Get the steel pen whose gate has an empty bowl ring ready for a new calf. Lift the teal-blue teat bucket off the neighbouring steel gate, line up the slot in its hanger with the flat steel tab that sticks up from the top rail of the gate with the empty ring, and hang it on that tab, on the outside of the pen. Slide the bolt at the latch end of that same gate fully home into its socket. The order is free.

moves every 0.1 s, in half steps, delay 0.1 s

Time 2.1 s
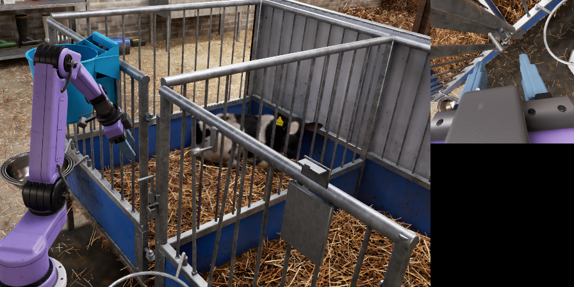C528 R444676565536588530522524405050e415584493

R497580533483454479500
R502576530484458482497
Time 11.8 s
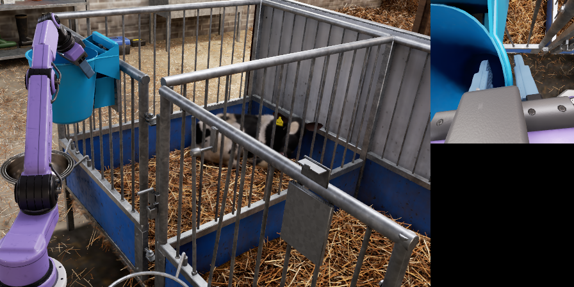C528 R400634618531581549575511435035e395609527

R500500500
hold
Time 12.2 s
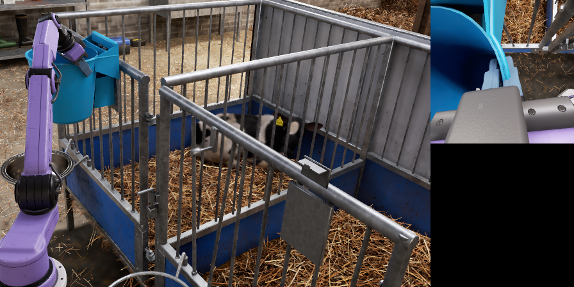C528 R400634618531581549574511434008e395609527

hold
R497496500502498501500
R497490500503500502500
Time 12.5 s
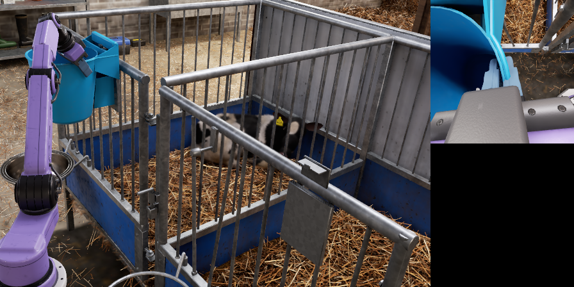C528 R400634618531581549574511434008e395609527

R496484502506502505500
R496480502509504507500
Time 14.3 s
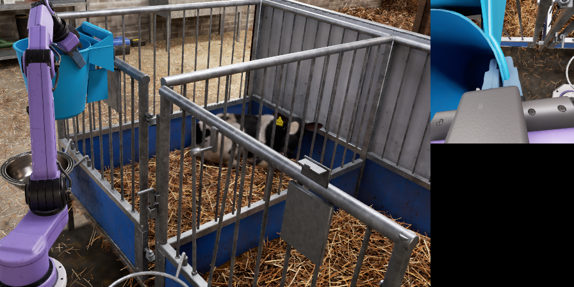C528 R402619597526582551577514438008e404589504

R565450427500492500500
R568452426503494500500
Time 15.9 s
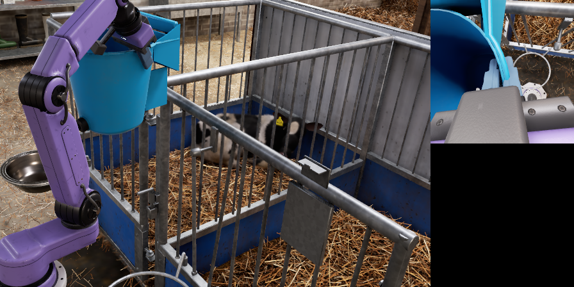C528 R462593526521581554583514446008e426582443

R565500414503506500500
R566502412503506500500
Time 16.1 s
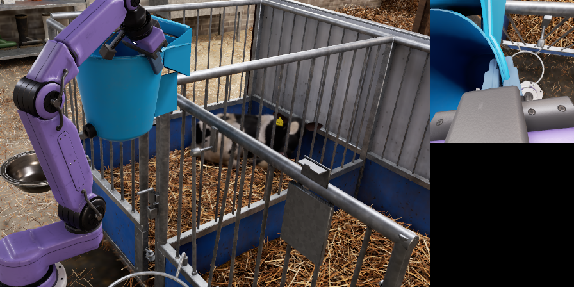C528 R470593516522581554582514445008e425583438

R565506408502508501500
R563510410502508501500
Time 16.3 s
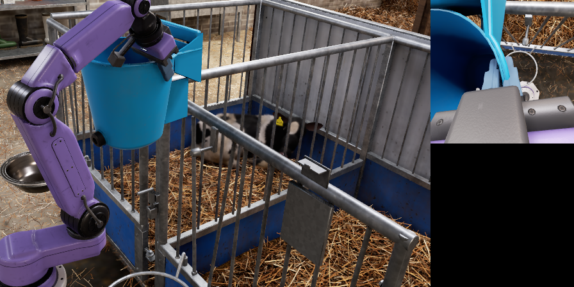C528 R477594506524581553581514443008e424583434

R562514411502508501500
R561516410502506501500
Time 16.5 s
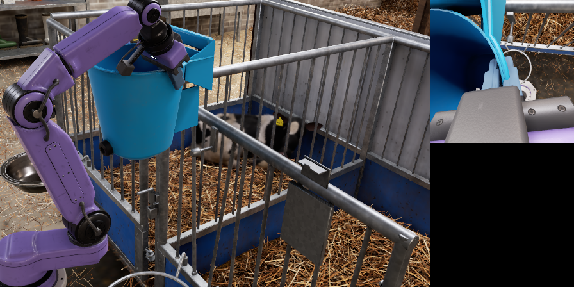C528 R482595499525581553580514442008e423584432

R559518409502506501500
R559522409502508501500
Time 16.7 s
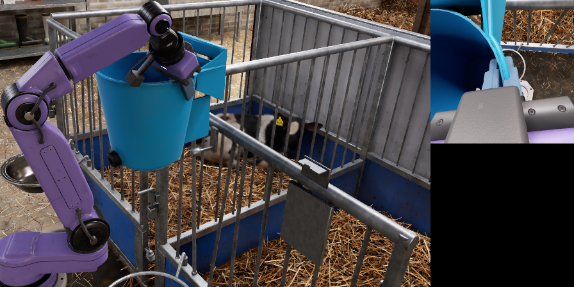C528 R490597486526581552579514440008e423583430

R556524409502508501500
R556528409503508502500
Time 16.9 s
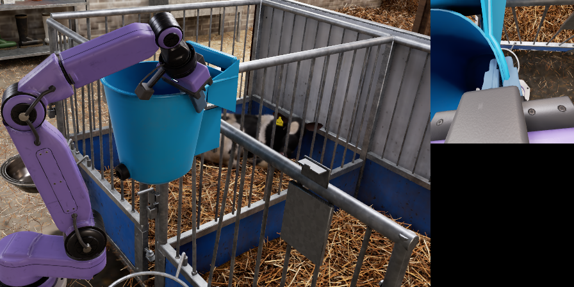C528 R497600476527581551577514438008e423583429

R555530411503506502500
R555534411502506501500e526494500
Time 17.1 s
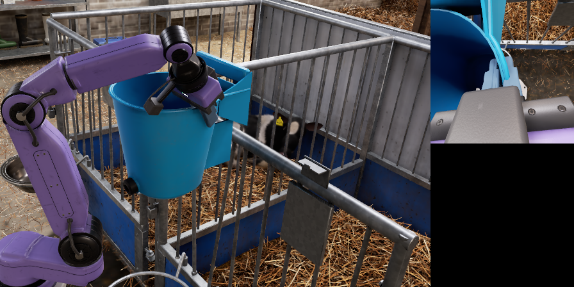C528 R503603466528581551575514436008e425582428

R554538412502506501500e531494512
R552540414502506501500e541494512
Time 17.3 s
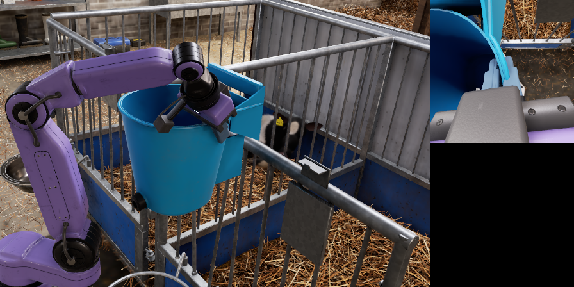C528 R509607456529581550574514435008e428581427

R551542416500506503500e550494504
R553544417500506503500e559496496
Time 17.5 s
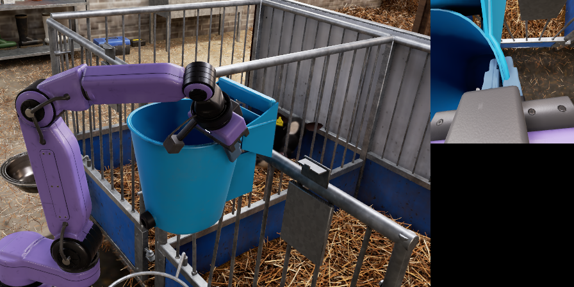C528 R513610448530581550573514433008e432581429

R556546419500504503500e566498488
R558548423500504503500e570502476
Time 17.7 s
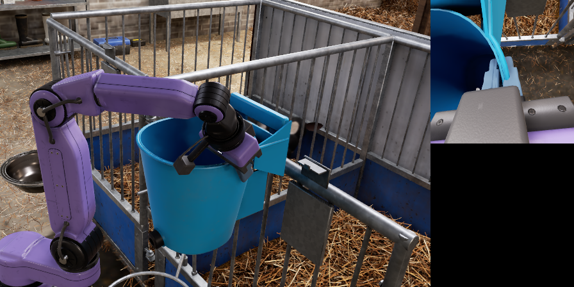C528 R520616436531582549571514431008e438580428

R560548433e571506472
R559544445503502502500e571510472
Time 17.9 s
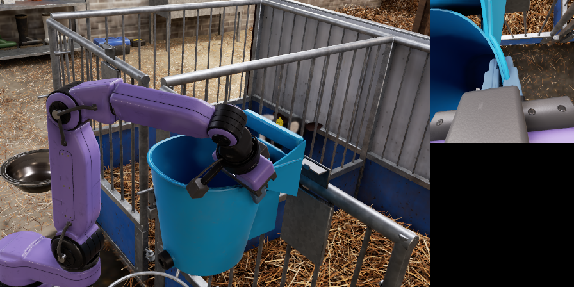C528 R526622427531582547571513431008e446580425

R551532464503500502500
R539520483
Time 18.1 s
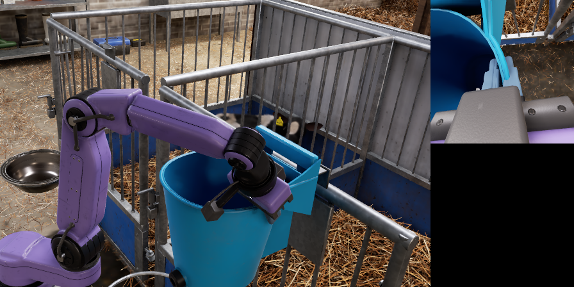C528 R533627421531582547570514430008e454582422

R522510495
R507502501504498501500
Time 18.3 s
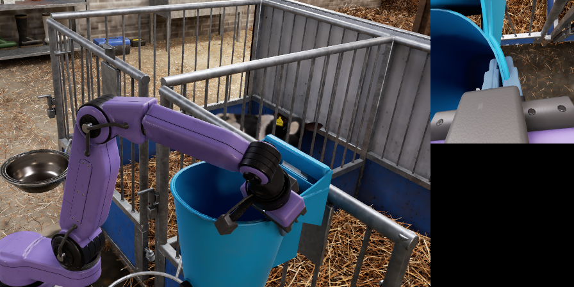C528 R537630418531583547570514430008e459583420

hold
hold
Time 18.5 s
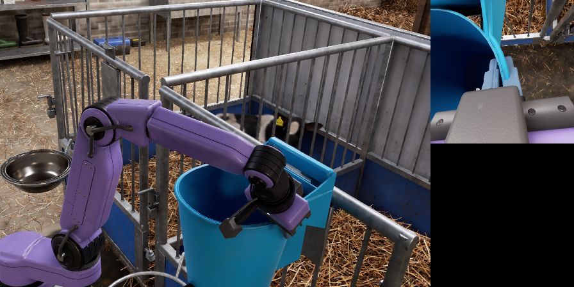C528 R538631418531582548571514431008e460583419

hold
hold
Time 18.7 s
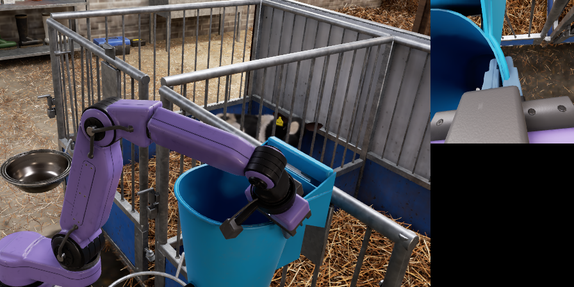C528 R538631418530582548571514431008e460583419

R498496503
hold
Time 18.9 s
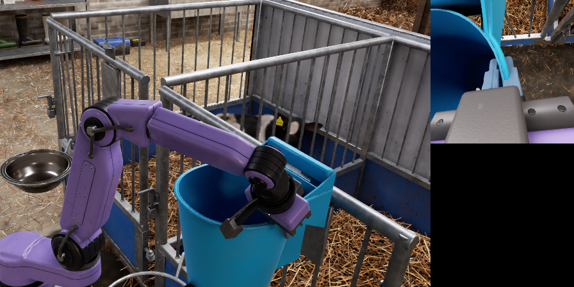C528 R538631418530582548571514431008e460583419

hold
hold
R508498506503502502500
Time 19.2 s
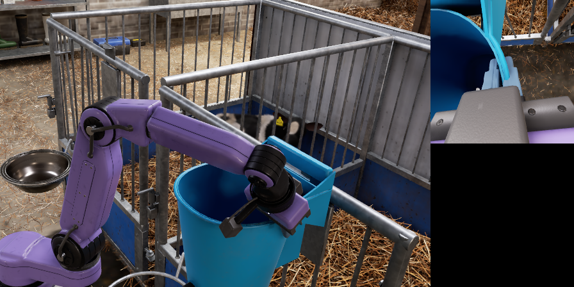C528 R538630418530582548571514431008e459583420

R517498514503504502500
R522498517
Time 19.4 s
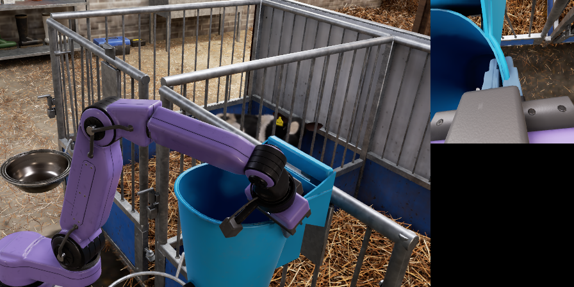C528 R539630419530582548570514430008e460583420

R522498517
R520498516
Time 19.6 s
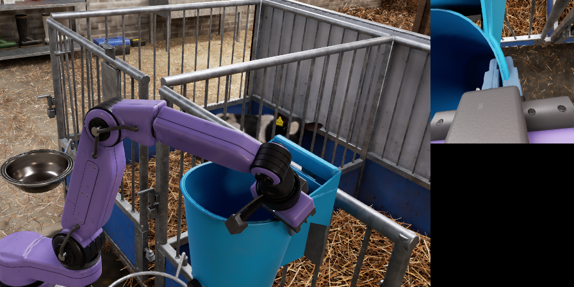C528 R541631420531583547569515430008e462584420

R520496516
R518496516
